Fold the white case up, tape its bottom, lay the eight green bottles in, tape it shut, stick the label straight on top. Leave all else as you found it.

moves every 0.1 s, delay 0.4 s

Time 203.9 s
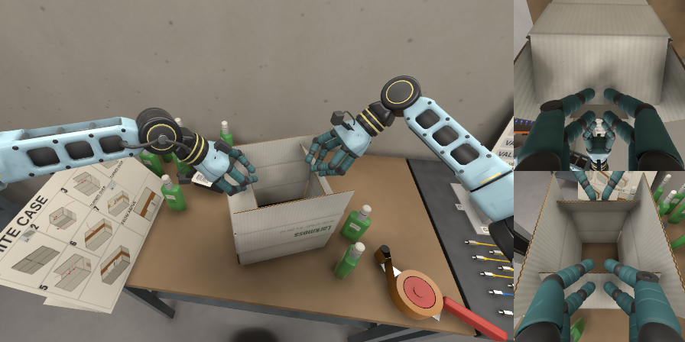C548 R539603352437576485478500597013t519486631i519514631m481514631r481486631e604573290 L499603343563576514478500598011t519513631i519486631m481487631r481514631e399549292 E500549

R495544498504500485500 L504544500497500515500
R502542499504500485500 L497542498497499515500t500501501
R509539501504500483500 L490539496497499517500i500499501
R513535502504500481500m500502501 L486535496496500519500
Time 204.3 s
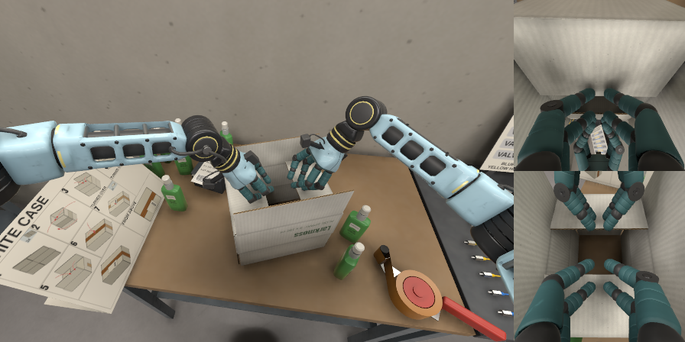C548 R530616350449585488477500597013t519486631i519514631m481513631r481486631e600576292 L507616345551585512478500597011t519514631i519487631m481487631r481514631e413550302 E500549

R516530503505500480500 L483529496496500520500
R518524503505500481500 L482524495496500519500t500501500
R517518503504500483500 L483518495497500517500i500500499
R516513502503500486500r500499501 L484514495497500514500
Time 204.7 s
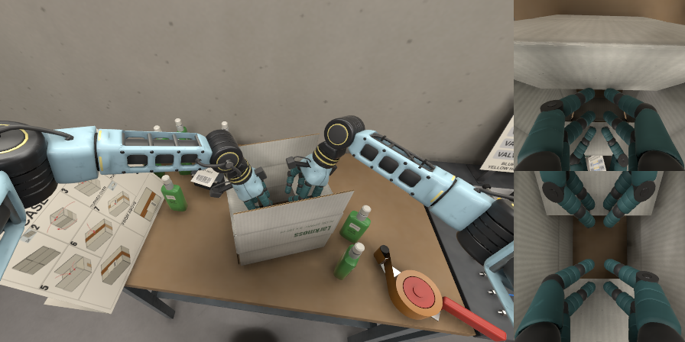C548 R532632350469595492477501597013t519486631i519514631m481514631r481486631e596579294 L505632344531595507477500597012t518514631i519486631m481487631r481514631e425553307 E500549

R512509501502500490500 L488509496498500510500i500500499
R508505501m500501500 L491505497
R503502500501500498500
R500497499 L498497499
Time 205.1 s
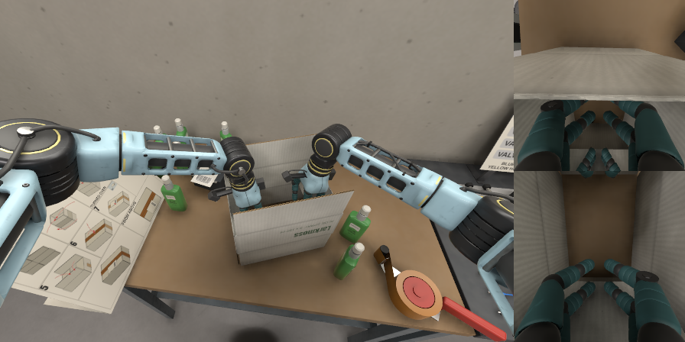C548 R538639352489599497477501597013t519486631i519514631m481514632r481486631e594578295 L499639343511599503478500597013t518514631i519486631m481487631r481514631e431553308 E500549

R495479498499500506500r500499500 L504479500501500494500
R491457497497500512500e510487500 L508458501503500488500i500500501
R490437497496500519500e514483499 L510438501505500481500
R490427496495500523500m500500499e515482498 L509428501505500477500
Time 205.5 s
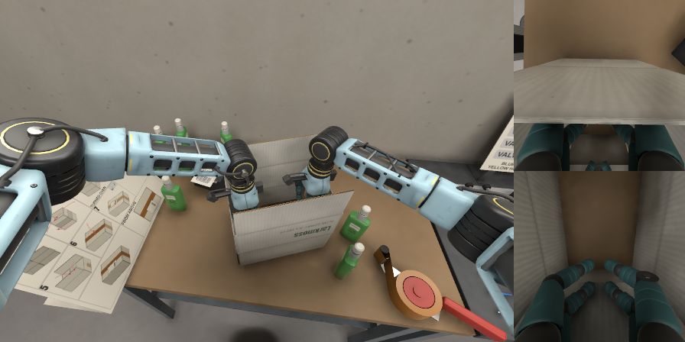C548 R540640352494600498477500597013t519486631i519514631m481515631r481486631e594578295 L497640342506600502478500597013t518515631i519486630m481487631r481514631e432553308 E500549

R490423494494500525500m500499500 L508423502505500475500t500499500
R489421490494500526500m500499500 L509421507505500474500
R489421484494500525500r500501500 L510421514506500474500
R489424476494499524500 L510424523505500476500
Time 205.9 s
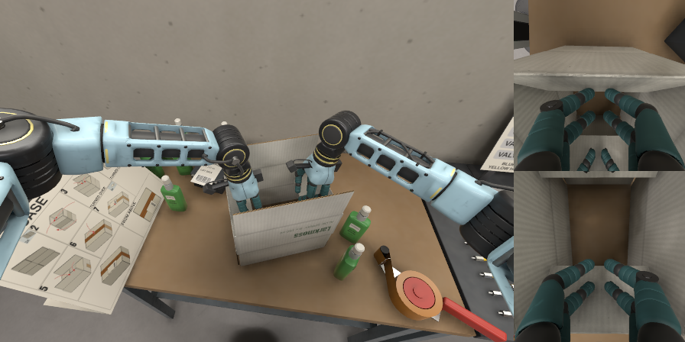C548 R537623351476597495478500597012t519486631i519514631m481515631r481485631e598574294 L500623343524597506477499597013t518515631i519486631m481487631r481514631e422547305 E500549

R488435462495499520500 L512435537505501480500
R486449447496499516500 L514449551503501484500
R485469434497500510500e527500474 L516468564502500490500
R485487427e528499471 L516486570
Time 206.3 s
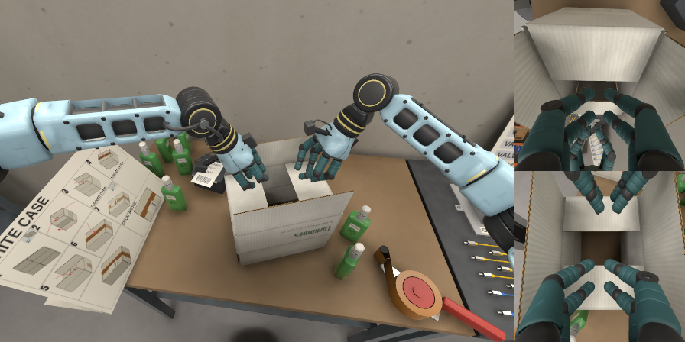C548 R533597347449586489478500598012t519486631i519514631m481514631r481486631e604570292 L504597347551585512477500597012t518514631i519486631m481487631r481514631e411543300 E500549

R487510430 L515509567
R489528440 L512528556
R492541461 L508542534
R494545482 L503547514
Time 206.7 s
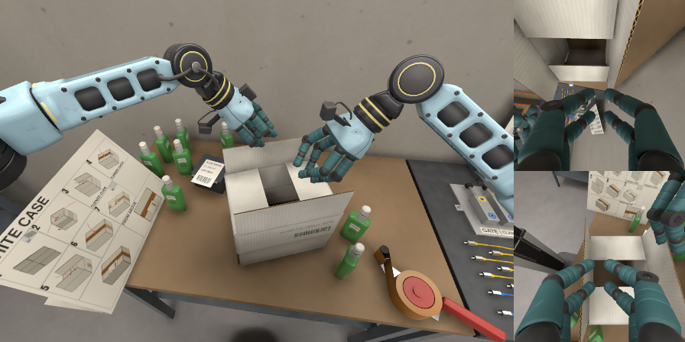C548 R528583327438578487478499598012t519486631i519514631m481514631r481486631e613569284 L509583368562577513478501598012t518514631i519486631m481487631r481514631e422545305 E500549

R495535500 L501536497
R495520510 L500521487
R494504519 L502504477
R494495526 L504496470e477492497
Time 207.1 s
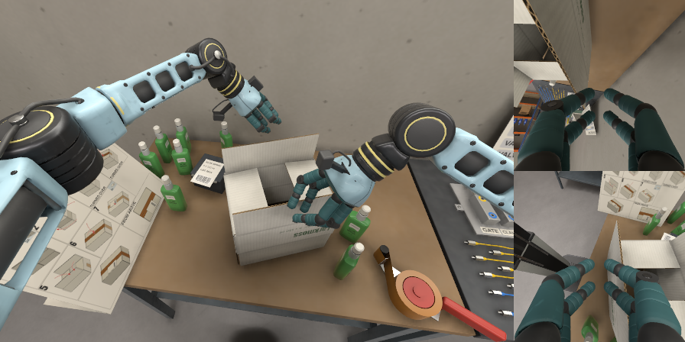C548 R524595312438577486478500598012t519486631i519514631m481514631r481486631e618572275 L512595382562577513478501598012t518514631i519486631m481487631r481514631e437552309 E500549

R494496531m500501500 L505496467i500499500
R494500532 L505501466i500497500
R494509532m500505501 L505508466i500495501
R495513532 L504513466i500493502
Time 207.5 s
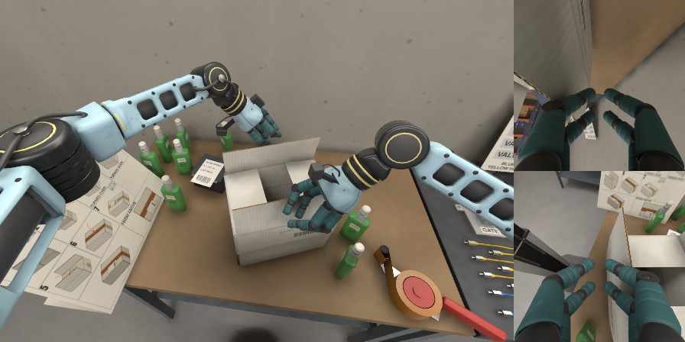C548 R523599318438577485478500597012t519486631i519514631m481512631r481486631e615575278 L514599377562577515477500597010t518514631i519488631m481487631r481514631e431553308 E500549

R497518529m500508502 L502518468i500492502
R501521526m500509502 L499521471i500491502
R503523521m500510503 L496524476i500490503
R505524518m500511503 L495525480i500488503
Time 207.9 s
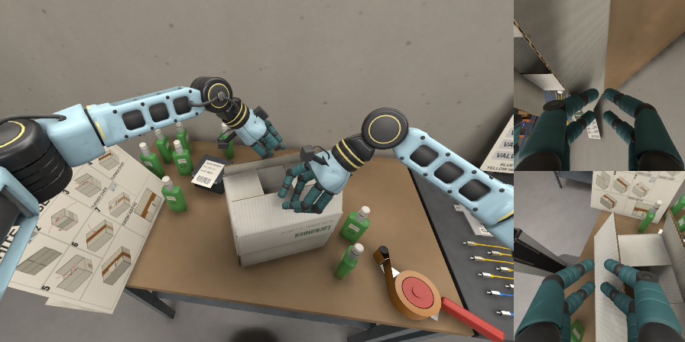C548 R522602329438577485477501597012t519486631i519514631m481509629r481486631e609577284 L515602366562577515477499597007t518514631i519491629m481487631r481514631e424552306 E500549

R505524514m500512504 L495525485i500487504
R505523510m500513504 L495524488i500487504
R504520507m500513504 L496520492i500487504
R503515503m500512503 L496515495
